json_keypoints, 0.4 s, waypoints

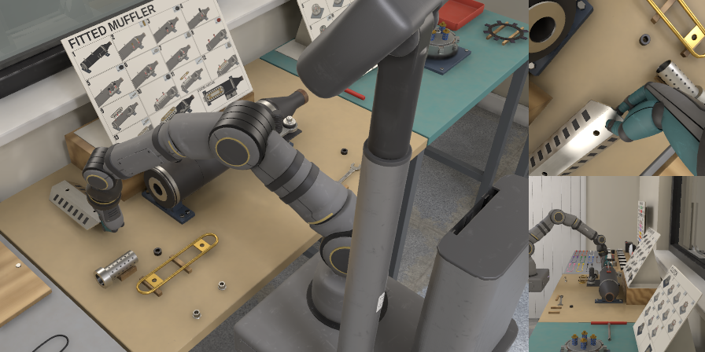R 580 171 876, 81 -7 -58, -58 5 -81, 0, tips 14 38 102, 14 49 104, 5 37 57. Base. Camera -328 648 1828, 51 -55 -66, -74 -68 0
{"arm": {"points": [483.1, 180.0, 945.5, 586.2, 170.9, 883.9, 574.6, 171.9, 867.6], "thumb": [13.8, 37.5, 102.1], "index": [14.3, 48.9, 103.6], "middle": [5.5, 37.0, 57.4]}, "base": [0.0, 0.0, 0.000]}

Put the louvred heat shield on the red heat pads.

{"arm": {"points": [475.0, 180.8, 947.3, 591.7, 170.5, 919.8, 585.6, 171.0, 900.8], "thumb": [14.8, 53.2, 95.4], "index": [16.1, 32.7, 96.6], "middle": [5.5, 37.0, 56.7]}, "base": [0.1, 0.1, 0.000]}
